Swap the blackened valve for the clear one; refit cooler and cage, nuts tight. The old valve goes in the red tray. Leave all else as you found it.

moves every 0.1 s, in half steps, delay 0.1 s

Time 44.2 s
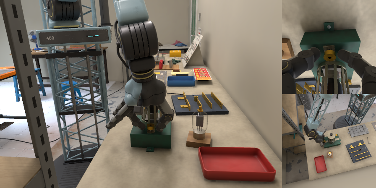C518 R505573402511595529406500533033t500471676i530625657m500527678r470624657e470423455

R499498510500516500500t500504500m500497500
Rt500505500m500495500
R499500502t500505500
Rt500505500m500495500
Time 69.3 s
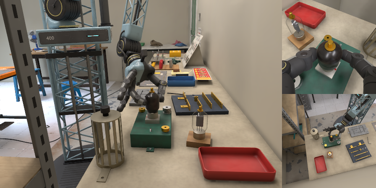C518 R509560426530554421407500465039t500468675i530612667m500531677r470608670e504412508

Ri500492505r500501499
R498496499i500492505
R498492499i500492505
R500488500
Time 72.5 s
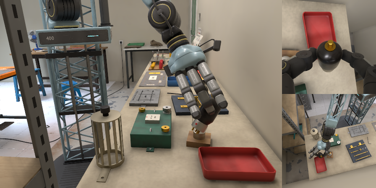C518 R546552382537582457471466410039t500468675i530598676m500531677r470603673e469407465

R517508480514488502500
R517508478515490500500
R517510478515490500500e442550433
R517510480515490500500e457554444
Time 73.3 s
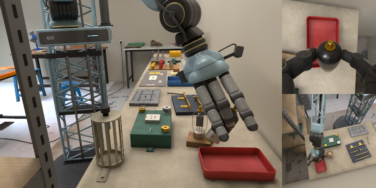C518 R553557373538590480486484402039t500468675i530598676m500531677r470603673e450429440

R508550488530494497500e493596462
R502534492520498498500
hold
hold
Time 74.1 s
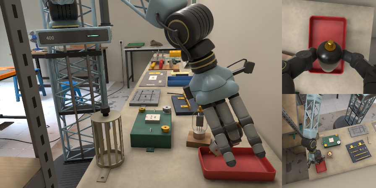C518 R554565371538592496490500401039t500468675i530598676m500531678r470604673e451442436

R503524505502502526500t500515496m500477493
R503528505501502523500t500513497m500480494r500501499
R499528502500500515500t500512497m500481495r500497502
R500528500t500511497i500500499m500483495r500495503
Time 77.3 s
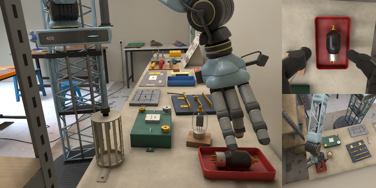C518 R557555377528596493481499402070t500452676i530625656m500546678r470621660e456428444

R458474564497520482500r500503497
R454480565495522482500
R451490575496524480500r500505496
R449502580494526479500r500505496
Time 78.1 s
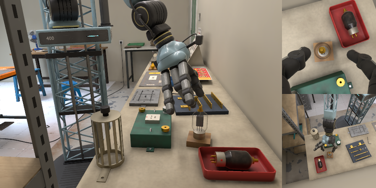C518 R537553408548583471449500414071t500452676i530625656m500546678r470625657e453397462

R497540516496510494500
R505528497
R504510499
hold
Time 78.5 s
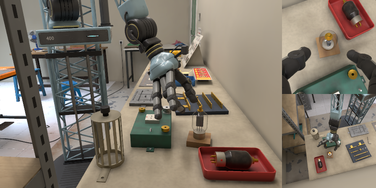C518 R536559411549580465443499418071t500452676i530625656m500546678r470625657e458400463

R500500500
R503504497500500500500t500502500m500498500
R510514495t500503500i500499501m500496500r500499501
R518528489t500508499i500496503m500488498r500496503
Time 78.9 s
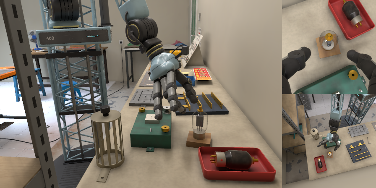C518 R536559411549580465443499418070t500452676i530625656m500546678r470625657e459401463

R529546480501500498500t500503500i500500501m500498500r500499500e531546483
R536556474t500506499i500499501m500492499r500499501e535558477
R530550478t500513498i500496504m500483497r500495504e528552479
R523534486t500502500i500501500m500497500r500501499e519538487
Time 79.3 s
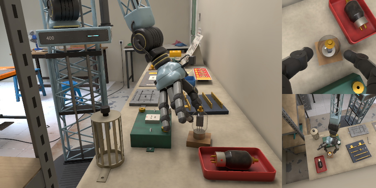C518 R542569407550580466443500418056t500458676i530623658m500538677r470623658e465411458

R512516495t500498500i500502498m500505501r500502498
Rt500495501m500511502
Ri500502498m500507501
Rt500501500i500503497m500498500
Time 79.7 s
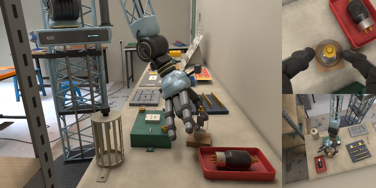C518 R545573406550580465443500418056t500459676i530621660m500539678r470624657e466414458

Rt500505500m500495500
hold
Rt500505500m500495500
Rt500505500m500495500
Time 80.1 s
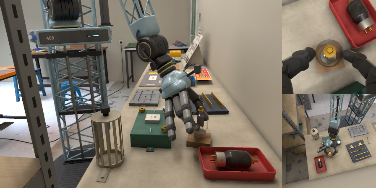C518 R545573406550579465443500418049t500463676i530621661m500535678r470624657e466414458

Rt500505500m500495500
Rt500499500m500499500
Rt500510497i500502498m500483495r500497502
Rt500522493i500499501m500466487r500493506
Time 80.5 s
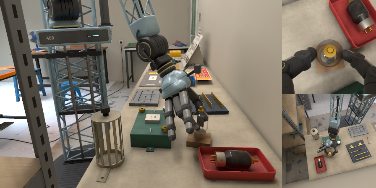C518 R545573406550579465443500418043t500465676i530620661m500532678r470624658e466414458

Rt500532488i500495504m500455479r500492506
Ri500493505r500492506
Rt500532488i500492506m500456479r500492506
Ri500492505r500492505
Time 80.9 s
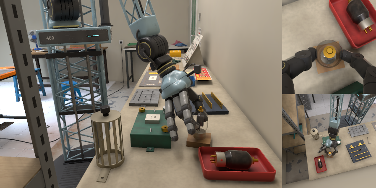C518 R545573406550580465443500418040t500467675i530613667m500530677r470614665e466414458

Ri500492505m500455479r500492505
Rr500492505
R500496500i500493504r500492505
R498480499i500494504r500492504
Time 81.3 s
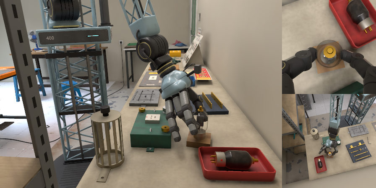C518 R545572406550580465443500418040t500467675i530605672m500530677r470605671e466414458

R496464501498496499500i500494503r500492504
R491460503498486499500r500493504
R483466507500476500500
R475476507502472501500i500498501
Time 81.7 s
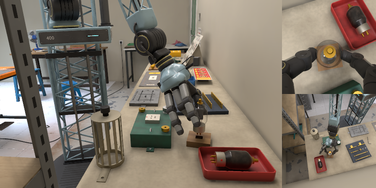C518 R543566407553579469450499413040t500467675i530599675m500530677r470596676e458409456

R475482507503468499500i500497501e401506443
R476486509501466498500e394518439
R476488509501468498500e384528436
R474488509503468499500
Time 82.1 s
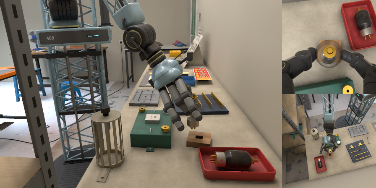C518 R538563409558579481471499404040t500467675i530596676m500530677r470595676e439411445

R477488507503468499500
R477488505501468498500
R477488507501470498500
R475488507500468500500e382576454
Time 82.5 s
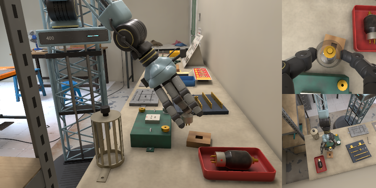C518 R534560411560580495492499400040t500467675i530596676m500530677r470595676e414421434

R470486507500460500500e381584460
R467484511503454499500e385592465
R466480514503450497500
R462478515503442499500
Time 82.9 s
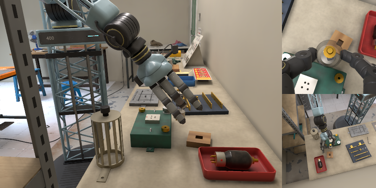C518 R527557414559580513523499403040t500467675i530596676m500530677r470595676e392437427

R457476518501434498500
R452474518503428499500
R449474521502422501500
R451476522502422501500e509554490
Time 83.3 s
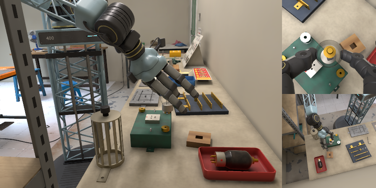C518 R517552418545580539567499425040t500467675i530596676m500530677r470595676e383453425

R457478522502428501500
R465492518502444501500
R479510512502464501500
R491518508501482503500
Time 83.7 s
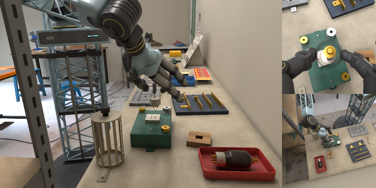C518 R509550422527580554590499457040t500467675i530596676m500530677r470595676e387459424

R497510503501492503500
hold
R499500502
hold
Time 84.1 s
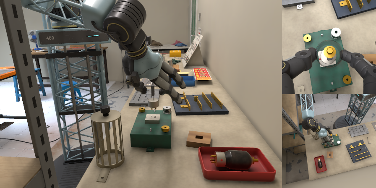C518 R509552422524580555592500461040t500467675i530596676m500530677r470595676e389460423

R497508501
R497520503499502502500
R497528503
R497526503499502502500e496518499
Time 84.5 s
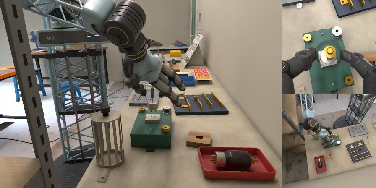C518 R508555423524580555592501460040t500467675i530596676m500530677r470595676e389461423

R497520501e496518499
R497516501e498512499
R500512500e500506500
R502508501e504502499
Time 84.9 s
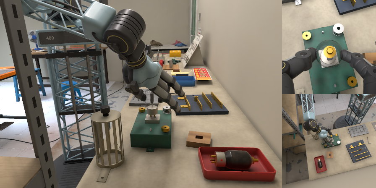C518 R508559423524580555591501459040t500467675i530596676m500530677r470595676e389464423

R500506500
R500504500
R498502499
hold
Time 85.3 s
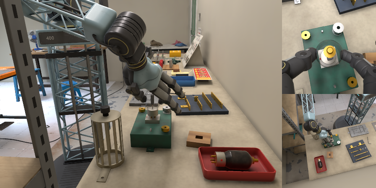C518 R508560423524580555591501459040t500467675i530596676m500530677r470595676e389464423

R497502501
R499504504
R499504502
R500506500
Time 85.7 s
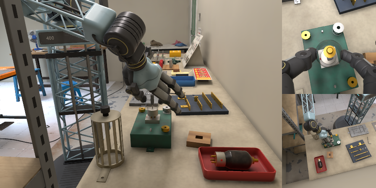C518 R508560423524580555591501459040t500467675i530596676m500530677r470595676e389464423

R500508500
hold
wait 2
R499508502
R499512502
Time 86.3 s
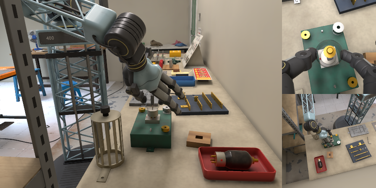C518 R508561423524580555591501459040t500467675i530596676m500530677r470595676e389464423

R499516502500500500500
R498516499
R498518499
R500518500
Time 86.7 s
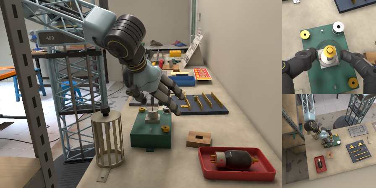C518 R508562423524580555591501459040t500467675i530596676m500530677r470595676e389465423

R499520502
R499516502
hold
hold
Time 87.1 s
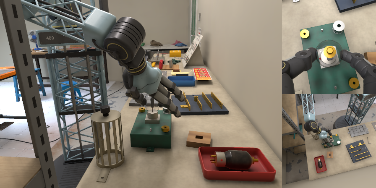C518 R508563423524580555591501459040t500467675i530596676m500530677r470595676e389466423

R499510502
R499506502
R499502502
R499498502
hold
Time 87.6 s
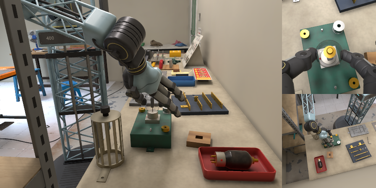C518 R508563423524580555591501459040t500467675i530596676m500530677r470595676e389465423

hold
Rt500516495i500499500m500476492
Rt500499500i500501500m500499500
Ri500501500m500500501
hold
Rt500499500i500499500m500499500
Rm500500499
R500500500t500495500i500501499m500504499r500502499
R501496498t500491500i500515492m500508499r500515492
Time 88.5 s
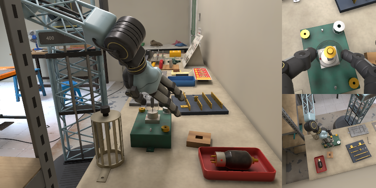C518 R508562423524580555591501459046t500464675i530595676m500533678r470595676e389465423

R496476492i500517491m500508500r500522487e496492501
R494450486500502500500t500499501i500526483m500501501r500526482e489478503
R492424487500512500500t500508499i500516489m500489499r500515489e470456507
R494412492500528500500t500501501i500511491m500500501r500510492e454438513
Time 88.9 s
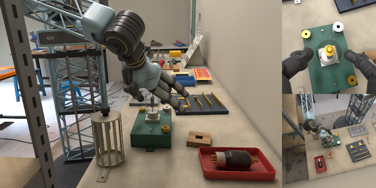C518 R507556421525580554591501458058t500458676i530618663m500539678r470618662e387460423

R499428508500550500500t500502500m500499500e433428520
R507456525501570498500t500500501m500502501e424422528
R509480532501576498500t500501500m500499500e435418532
R509488532501572498500
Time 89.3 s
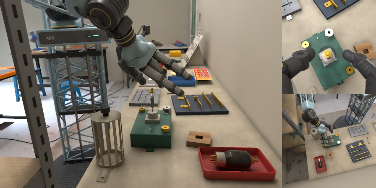C518 R508543423544580540567501426052t500461676i530624657m500536678r470625657e373443429

R510494528501562498500
R508498521501552498500
R507502517501544498500e521422526
R507502517501540498500e537420529
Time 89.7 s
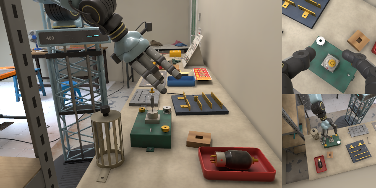C518 R511542428557580519531501405051t500462676i530624657m500536678r470625657e374424435

R507502519501538498500
R507500519500536500500
R507500517498534499500
R506500514498534499500
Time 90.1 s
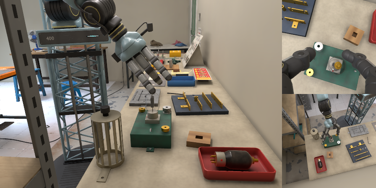C518 R512542431561579503504501400051t500462676i530624657m500536678r470625657e390404444

R508500515500534500500
R508498515499534502500e616424563
R508500515499536502500e611438561
R508500515497536501500e601452558
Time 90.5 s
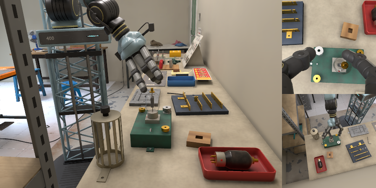C518 R514541434561579488479501402051t500462676i530624657m500536678r470625657e412388455

R510500516497536501500e590464554
R510500516497538501500e581472549
R511502518499540502500e576480545
R512502521499542502500e573486540
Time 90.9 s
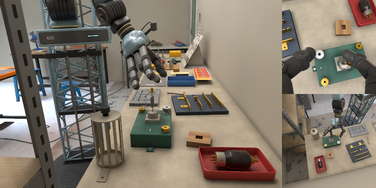C518 R516541436555578471454501411051t500462676i530624657m500536678r470625657e428383465

R512502521499544502500e570490537
R512502521497546501500
R514504521497548501500
R517502524499548502500
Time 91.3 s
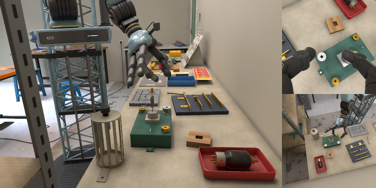C518 R518541439544578455428500431051t500462676i530624657m500536678r470625657e444381473

R518502523499548502500
R516506522498552499500
R520508523498554499500
R522512524499556502500e569528526
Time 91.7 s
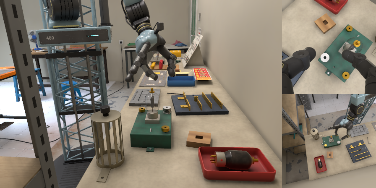C518 R520542443525577442408501461051t500462676i530624657m500536678r470625657e459382483

R524520524499560502500e561548494
R524528524499566502500e565564481
R524554524499564502500
R524582524499556502500
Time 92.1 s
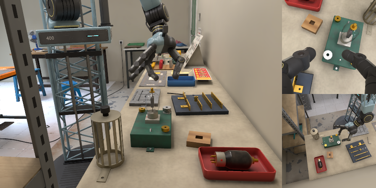C518 R524546447497577436400500505051t500462676i530624657m500536678r470625657e472394481

R517594518500544500500
R510580509500528500500e563574499
R503552505500512500500
R503522505
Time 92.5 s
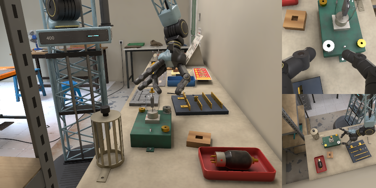C518 R526563450479577439406500533051t500462676i530624657m500536678r470625657e486409480

hold
hold
hold
hold
